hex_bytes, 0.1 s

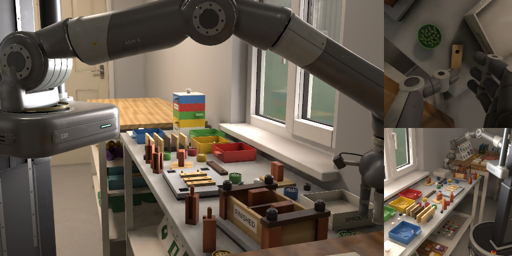R 412 359 800, 6 99 16, 40 -17 90, 22, tips 0 7 164, 30 52 178, 0 52 178, -30 52 179. Base. Camera 1176, 0 18 98, 100 0 0

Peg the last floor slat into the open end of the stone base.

7FC80080C800800800DB9800800800800800800800800800800800800800800800
